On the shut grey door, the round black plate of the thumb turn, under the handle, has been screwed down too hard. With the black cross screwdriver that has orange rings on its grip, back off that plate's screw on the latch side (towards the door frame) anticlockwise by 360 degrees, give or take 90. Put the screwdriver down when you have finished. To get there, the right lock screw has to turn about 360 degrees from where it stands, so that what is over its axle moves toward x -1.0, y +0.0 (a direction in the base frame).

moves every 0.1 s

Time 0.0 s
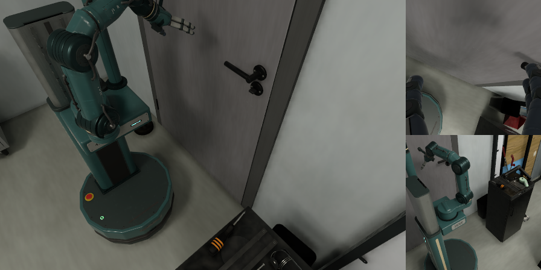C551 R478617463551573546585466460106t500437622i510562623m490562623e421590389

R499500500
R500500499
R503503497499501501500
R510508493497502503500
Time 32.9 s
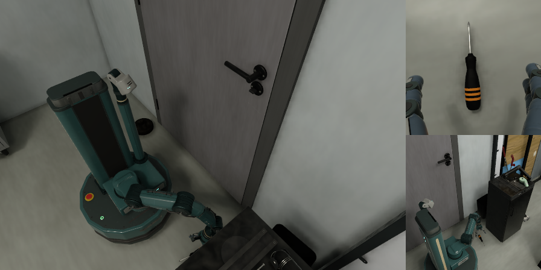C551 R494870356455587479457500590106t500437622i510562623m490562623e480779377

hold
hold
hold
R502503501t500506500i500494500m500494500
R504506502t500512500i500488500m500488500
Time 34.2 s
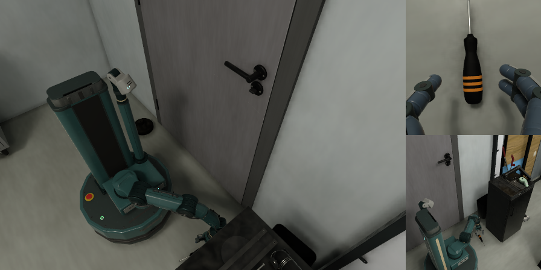C551 R500881358454586478456499590061t500459622i510534623m490534623e484793380

R504513501t500509500
R503513501t500499500i500497500m500497500
R502514501t500509499i500490499m500490499
R502513501t500503500i500498500m500498500
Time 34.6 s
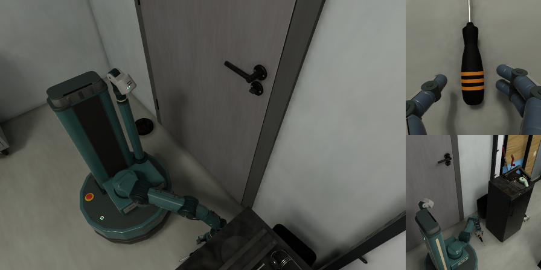C551 R501887359455587478455499590052t500464622i510530623m490530623e485800381

R501511500t500512499i500493499m500493499
R500509500t500500501i500504500m500504500
R500507500t500498500
R500506500
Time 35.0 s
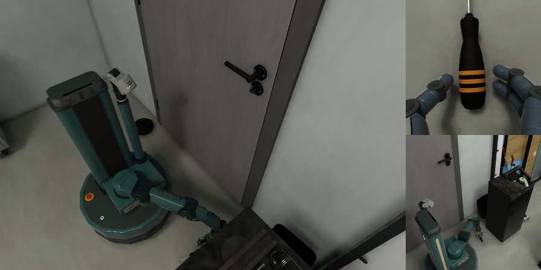C551 R502891359455587478456500590045t500470622i510529623m490529623e484805382

R500505500t500498500
R500503500
hold
hold
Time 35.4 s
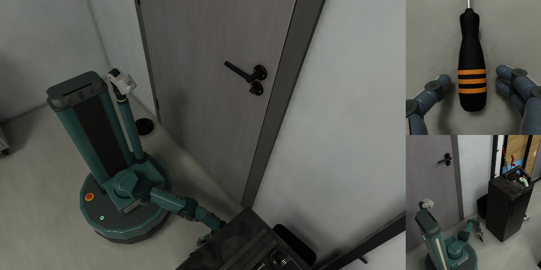C551 R502893359455587478455500590049t500468622i510531623m490531623e484808383

Rt500504500i500496500m500496500
Rt500505500i500495500m500495500
Rt500505500
Rt500505500i500495500m500495500
Rt500505500i500495500m500496500
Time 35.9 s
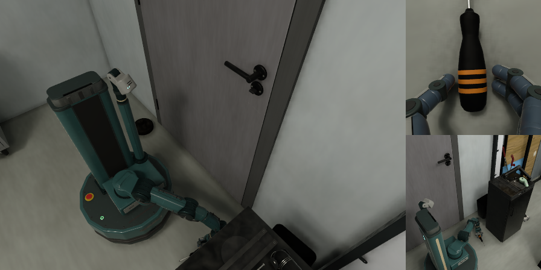C551 R502893359455587478455500590039t500473622i510526623m490526623e484807383

Rt500505500m500495500
Rt500505500i500495500m500496500
Rt500501500i500496500m500496500
Rt500499500i500496500m500496500
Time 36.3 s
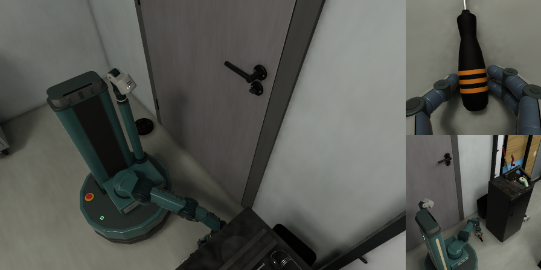C551 R502893359455587478455500590029t500478622i510521623m490522623e484807383

Ri500496500m500496500
Ri500496500m500501500
Ri500495500m500501500
Rt500510497i500495498m500494498
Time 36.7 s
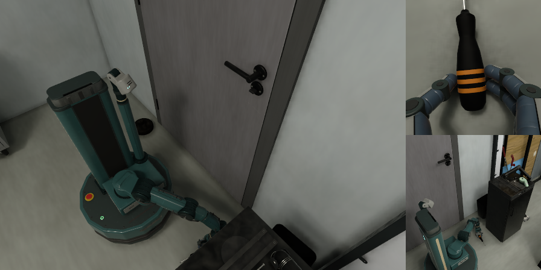C551 R502893359455587478455500590030t500476623i510518623m490521623e484807383

Rt500520493i500488496m500486496
R500498500t500526489i500483493m500481494
R500488500i500482493m500482494
R500476500i500481492m500481493
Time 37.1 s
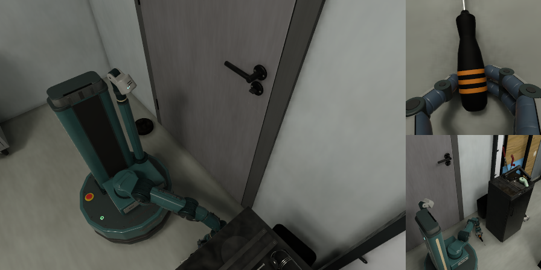C551 R502891359455587478456500590025t500479622i510518623m490519623e484805382

R500465501
R499459501
R499455500
R500456500
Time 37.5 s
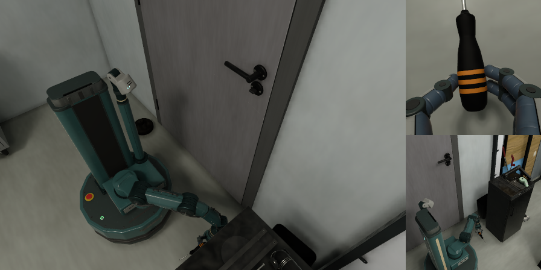C551 R502874359456587478455500589025t500479622i510518623m490519623e484787380

R500464500
R499474500e495484499
R499486500e496494499
hold
